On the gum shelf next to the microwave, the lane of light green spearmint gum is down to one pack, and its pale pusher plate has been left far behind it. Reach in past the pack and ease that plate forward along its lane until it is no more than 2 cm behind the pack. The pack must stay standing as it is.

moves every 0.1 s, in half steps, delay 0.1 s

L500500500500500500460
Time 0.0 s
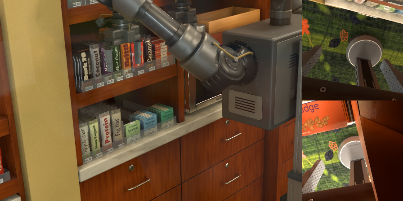C520 R523614716500600500571500570110e589525709 L471614645500600500571500570110e469539582

L501510507506504502460
L506528517511510505460e492508493
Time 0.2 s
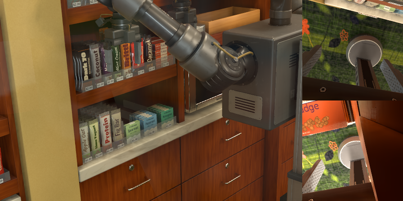C520 R523614716500600500571500570110e589525709 L471615645500600501572499570106e469540582

L508546529518518509460e485518490
L511558537525522512460e476530490
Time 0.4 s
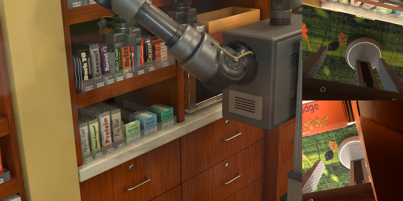C520 R523614716500600500571500570110e589525709 L472619648497600507576498565077e468541581

L513566542529524514460
L514566545531526513460
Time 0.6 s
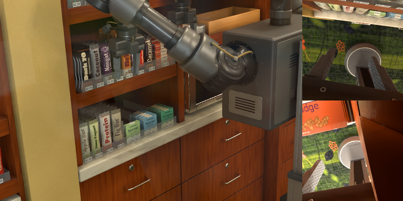C520 R523614716500600500571500570110e589525709 L473626652493598517581496559049e465545581

L514566545530526512460
L515564543530526512466
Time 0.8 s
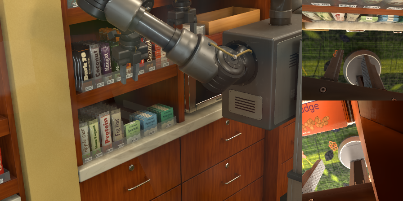C520 R523614716500600500571500570110e589525709 L474632657491596528586494550020e461550581

L515564543531526515500
L517564544531526515500e468560511
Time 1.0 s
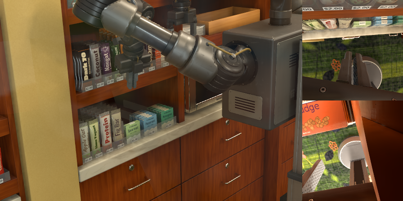C520 R523614716500600500571500570110e589525709 L476639661489592538591494542000e458556583

L517564544531526515500e469566513
L517564544530526512500
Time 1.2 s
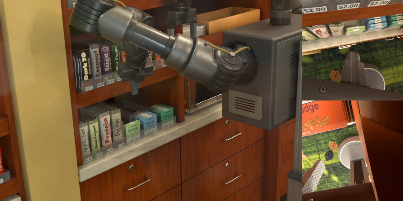C520 R523614716500600500571500570110e589525709 L478645665488587548594494533000e455562584

L515566543530526512500
L515566543531526513500
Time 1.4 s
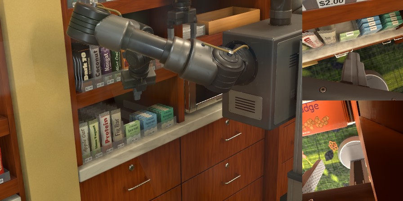C520 R523614716500600500571500570110e589525709 L479652670490581558597495524000e451571585

L512556535527522513500
L509542525520516510500
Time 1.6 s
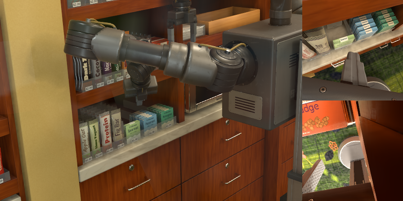C520 R522614716500600500571500570110e589525709 L481658674491575566599498515000e448582584

L507522516512510507500
L506510507
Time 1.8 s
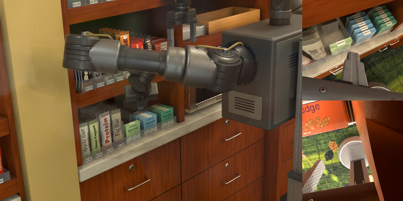C520 R522614716500600500571500570110e589525709 L481661675492572569599500512000e447588583

hold
L500500500
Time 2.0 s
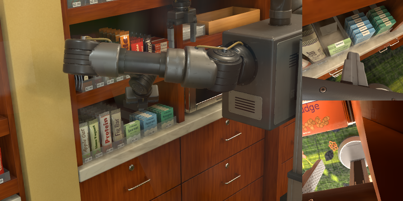C520 R523614716500600500571500570110e589525709 L482661676492571570599500511000e447588583

hold
hold
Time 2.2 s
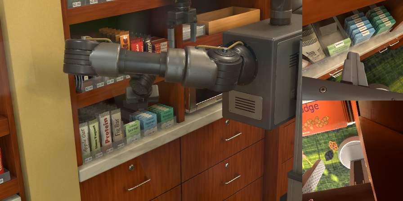C520 R523614716500600500571500570110e589525709 L481661676492571570599500511000e447589582

hold
Re498496504 L502500501e500496500
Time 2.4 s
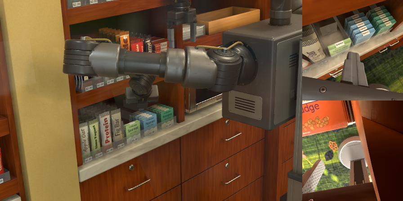C520 R522614716500600500571500570110e589525709 L481661676492571570599500511000e447589582

Re495490507 Le499496502
R502502501e494486509 Le497498501
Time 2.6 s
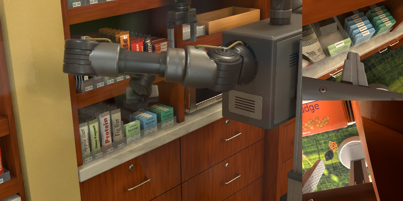C520 R523614716500600500571500570110e589524710 L482661676492571570599500511000e447588583

Re494486510 Le498500499
R500502500e491484511 L500502500e497498497
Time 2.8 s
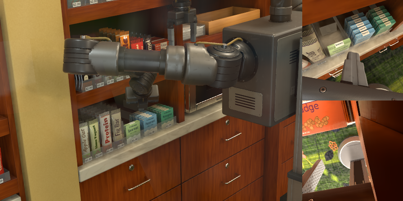C520 R523614716500600500571500570110e588523711 L482661676492571570599500511000e447588583

Re489480511 Le497498497
Re488478513 Le497498497
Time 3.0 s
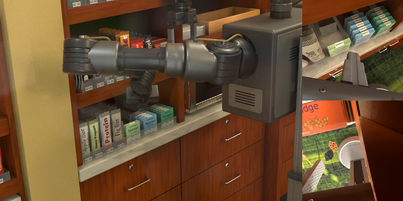C520 R522614716500600500571500570110e587521712 L482661676492571570599500511000e447588583

Re488478514 Le499498497
Re486476514 Le500498496
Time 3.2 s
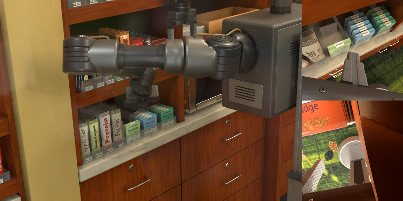C520 R523614716500600500571500570110e586519713 L482661676492571570599500511000e446587583

Re485476516 Le500496496
Re483476515 Le500496496
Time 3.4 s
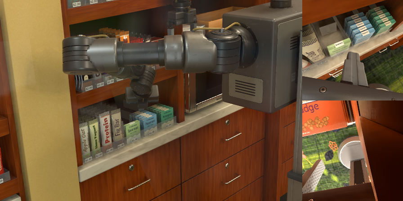C520 R523614716500600500571500570110e584516715 L481661676492571570599500511000e446587582

Re483476515 Le502496494
Re482476512 Le502496494
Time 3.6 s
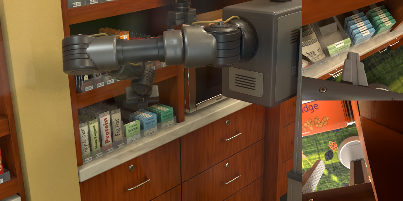C520 R523614716500600500571500570110e582514716 L481661676492571570599500511000e447587582

Re482478512 Le504494495
Re482478512 Le504492495
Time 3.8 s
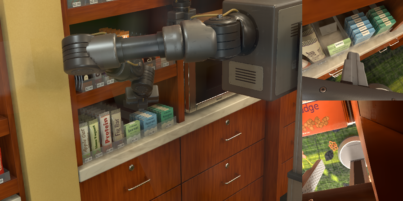C520 R523614716500600500571500570110e580511717 L481661676492571570599500511000e447586582

Re482478512 Le503492497
Re482478512 Le505490498
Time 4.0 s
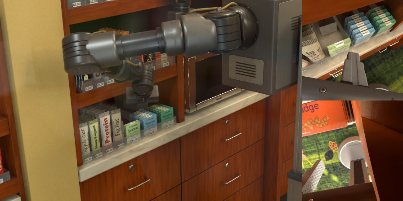C520 R523614716500600500571500570110e579509718 L481661676492571570599500511000e447585582

Re482480512 Le505490498
Re483480510 Le505490498
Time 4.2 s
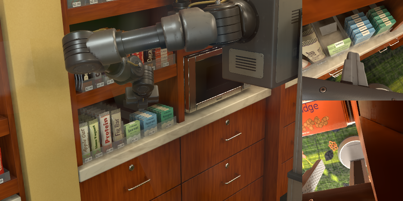C520 R523614716500600500571500570110e577507720 L481661676492571570599500511000e448584582

Re485484509 Le504490500
R501498498e489486506 Le504492500
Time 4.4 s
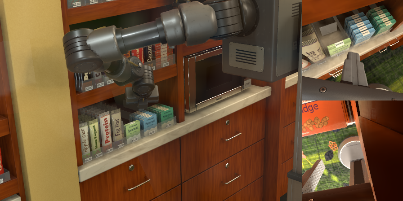C520 R523614716500600500571500570110e575505721 L481661676492571570599500511000e448583582

Re491490505 L500498500e504492500
Re494492504 L500496500e503494499
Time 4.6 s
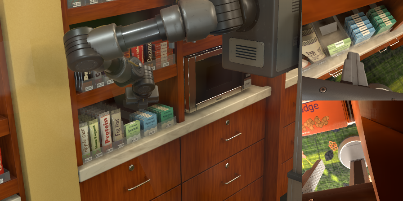C520 R523614716500600500571500570110e574504721 L481661676492571570599500511000e449583582

Le503496499
hold
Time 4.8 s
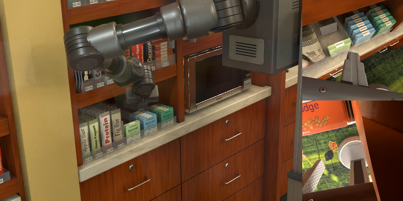C520 R523614716500600500571500570110e573504721 L481661676492571570599500511000e449582582

hold
hold
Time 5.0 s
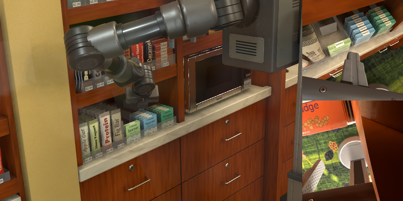C520 R523614716500600500571500570110e573504722 L481661676492571570599500511000e449582582

hold
L492510519504488502500
L484522534508474501500
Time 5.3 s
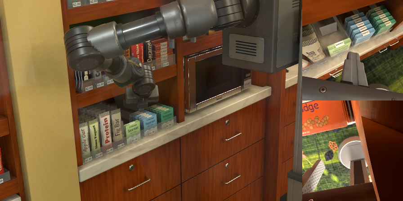C520 R523614716500600500571500570110e573504722 L481661676492571570599500512000e449583583

L480530544512466503500
L479530546512466503500e523556544
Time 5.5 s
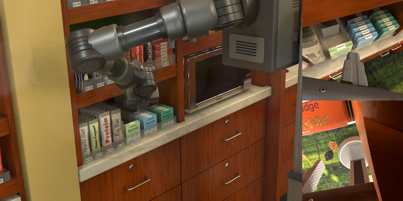C520 R523614716500600500571500570110e573504722 L479664680484568571598500522000e451589586

L479532546511466505500e525554549
R500498500 L477532545511466505500
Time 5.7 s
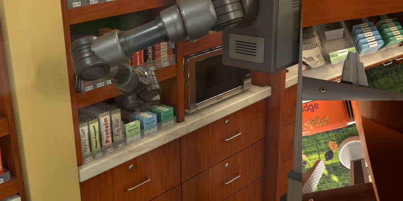C520 R523614716500600500571500570110e573504722 L477667685475565571594500533000e454594591

L474532543513466505500
L471532544512466507500
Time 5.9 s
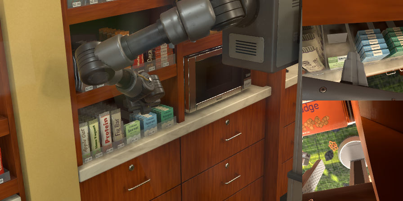C520 R523614716500600500571500570110e573504722 L475671689465562570590500544000e457600596

L469530544513466510500e541550560
L467528545513468510500e543542565
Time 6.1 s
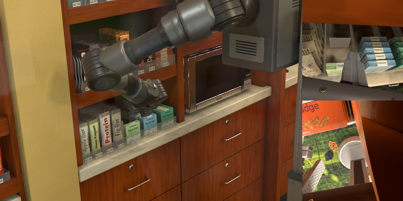C520 R523614716500600500571500570110e573503722 L472674694456558568584500554000e461606601

L461528547509470506500e540538551
L458528545500474500500e536536534
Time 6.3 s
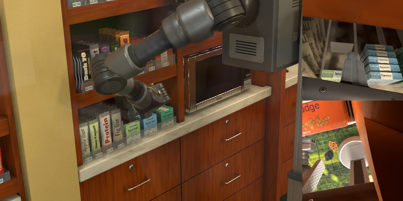C520 R523614716500600500571500570110e573503722 L468677698447554565578500563000e465609607

L457522541496484498500
L462518536497494497500
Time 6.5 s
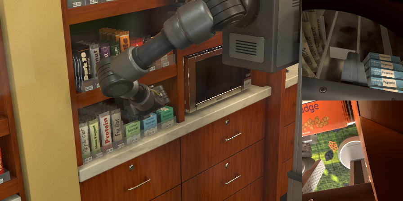C520 R523614716500600500571500570110e573503722 L464680703442555560572500569000e468612609

L468516530497500497500
L472514525497500497500
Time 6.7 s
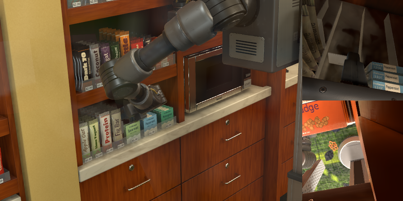C520 R523614716500600500571500570110e573503722 L460682706442556559571500570000e469614610

L481514520
L488514514498500499500
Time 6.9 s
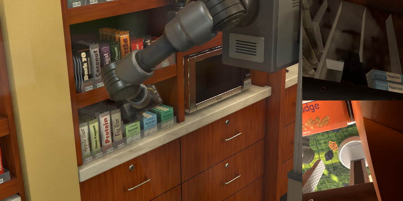C520 R523614716500600500571500570110e573503722 L457683709442557559571500570000e471615612

L492514510496500498500
L493512506497500497500
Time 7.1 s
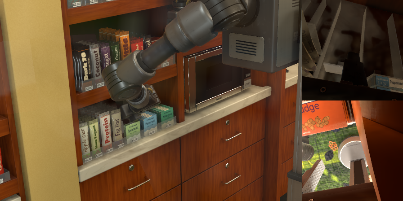C520 R523614716500600500571500570110e573503722 L456685710442557558571500570000e472615613

L500506500497500497500
L507500494497500497500
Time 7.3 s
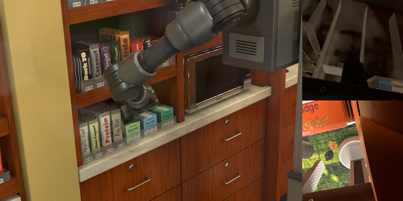C520 R523614716500600500571500570110e573503722 L455686711443559557571500570000e472616613

L511500489495500496500
L514502486492500493500
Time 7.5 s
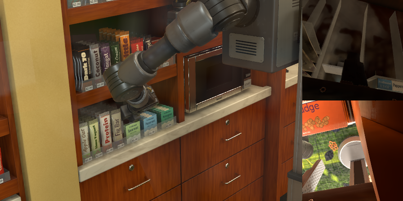C520 R523614716500600500571500570110e573503722 L456686710444560557571500570000e472616612

L516502483491500490500e494500489
L519502480489500489500
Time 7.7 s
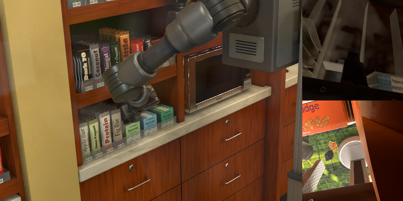C520 R523614716500600500571500570110e573503722 L458686709445563555571500570000e471616610

L519502480489500489500
R500500500 L521502480487500488500
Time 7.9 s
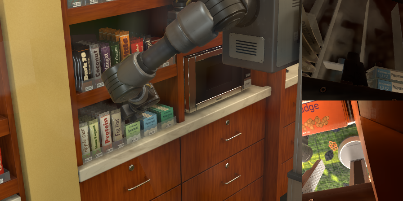C520 R523614716500600500571500570110e573503722 L459686707448567553571500570000e471617609

L521504480487500488500
L519504480487500488500
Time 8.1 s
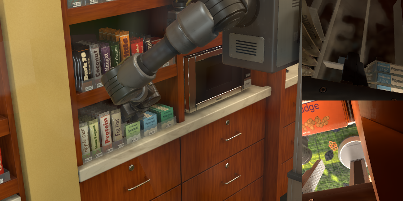C520 R523614716500600500571500570110e573503722 L462686705451571550571500570000e471618607

L518504482487500488500
L516502483487500488500
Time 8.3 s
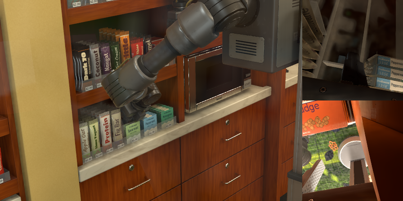C520 R523614716500600500571500570110e573504722 L463687703454575547571500570000e472619606

L515502484487500488500
L512502487489500489500
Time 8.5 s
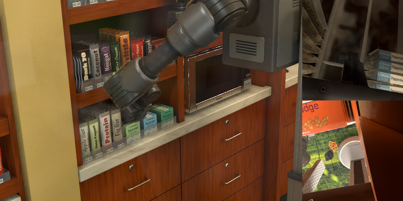C520 R523614716500600500571500570110e573504722 L465687701457579543571500570000e474621606

L510502491490500492500
L507500492494500493500
